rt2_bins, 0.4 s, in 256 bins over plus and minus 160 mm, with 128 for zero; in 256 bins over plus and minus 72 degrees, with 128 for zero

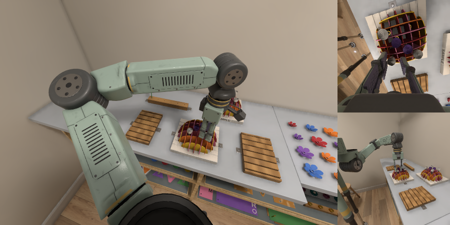R 537 -169 114, 0 0 -100, 81 -59 0, 33. Base. Camera 238 -5 514, 72 -4 -70, -6 -100 0

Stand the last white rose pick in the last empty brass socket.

0 150 144 149 128 128 130 184 128 128 128
